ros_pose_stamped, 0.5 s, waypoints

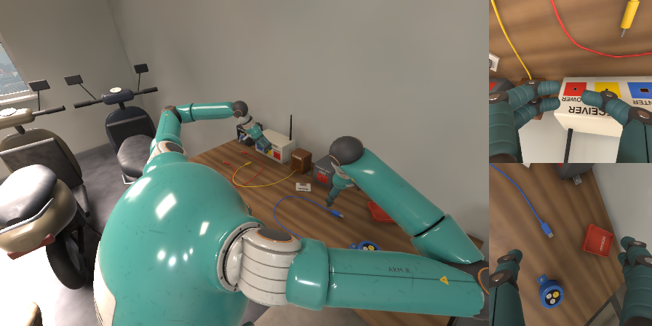R 470 -173 148, 51 9 -86, 81 -39 44, 126, tips 0 -75 146, 12 74 147, -12 74 147. L 522 274 95, 38 -22 -90, 22 96 -14, 24, tips 0 21 130, 12 -20 131, -12 -20 131. Base. Camera -81 -408 622, 48 69 -55, 78 -61 -8
right_pose: {position: {x: 0.4695, y: -0.1731, z: 0.1483}, orientation: {x: 0.798, y: 0.541, z: 0.244, w: 0.109}}
right_gripper: {position: 0.1261}
right_thumb: {thumb_x: 0.0000, thumb_y: -0.0749, thumb_z: 0.1456}
right_index: {index_x: 0.0115, index_y: 0.0736, index_z: 0.1467}
right_middle: {middle_x: -0.0115, middle_y: 0.0736, middle_z: 0.1467}
left_pose: {position: {x: 0.5221, y: 0.2740, z: 0.0953}, orientation: {x: 0.094, y: 0.969, z: -0.093, w: 0.206}}
left_gripper: {position: 0.0241}
left_thumb: {thumb_x: 0.0000, thumb_y: 0.0215, thumb_z: 0.1297}
left_index: {index_x: 0.0115, index_y: -0.0197, index_z: 0.1308}
left_middle: {middle_x: -0.0115, middle_y: -0.0197, middle_z: 0.1308}
base: {forward: 0.0000, left: 0.0000, turn_left: 0.000}

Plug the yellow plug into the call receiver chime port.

right_pose: {position: {x: 0.4697, y: -0.1731, z: 0.1482}, orientation: {x: 0.798, y: 0.541, z: 0.244, w: 0.109}}
left_pose: {position: {x: 0.4598, y: 0.3511, z: 0.0554}, orientation: {x: 0.097, y: 0.995, z: 0.000, w: 0.004}}
left_gripper: {position: 0.0244}
left_thumb: {thumb_x: 0.0000, thumb_y: 0.0208, thumb_z: 0.1302}
left_index: {index_x: 0.0115, index_y: -0.0200, index_z: 0.1310}
left_middle: {middle_x: -0.0115, middle_y: -0.0200, middle_z: 0.1310}
